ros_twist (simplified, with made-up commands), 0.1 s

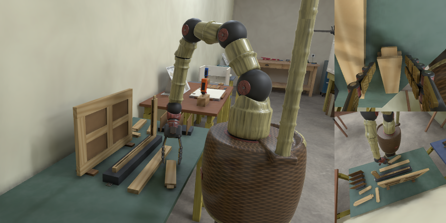R 325 -224 32, 1 54 -84, -100 2 0, 65. Base. Camera 349 959 627, 1 -96 -28, -100 -2 4

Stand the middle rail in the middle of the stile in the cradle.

twist: {linear: {x: 0.000, y: 0.000, z: 0.000}, angular: {x: 0.00, y: 0.00, z: 0.00}}
gripper: {position: 0.025}
cmd_vel: {linear: {x: 0.000, y: 0.000}, angular: {z: 0.00}}
